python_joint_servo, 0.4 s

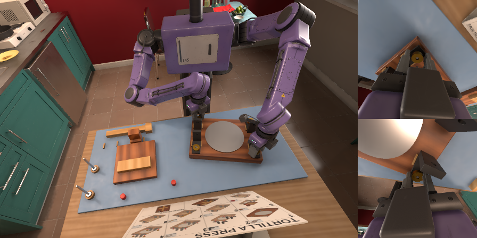R joints 56 18 119 110 -2 153 164, 403 -13 72, -1 0 -100, 50 -87 0, 29. L joints 126 16 25 79 -18 -66 77, 590 208 73, 0 0 -100, 56 -83 0, 39. Torso joints 768. Base. Camera 950 -42 709, -65 -8 -76, -1 100 -9
right.servo_j([0.972, 0.310, 2.070, 1.920, -0.030, 2.673, 2.855])
right.gripper.move(0.029)
left.servo_j([2.191, 0.284, 0.445, 1.379, -0.322, -1.160, 1.349])
left.gripper.move(0.039)
torso.move(0.768)
base.move(0.000, 0.000, 0.000)

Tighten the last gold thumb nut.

right.servo_j([0.961, 0.302, 2.078, 1.919, -0.060, 2.695, 2.922])
right.gripper.move(0.000)
left.servo_j([2.244, 0.133, 0.259, 1.375, -0.071, -1.084, 2.085])
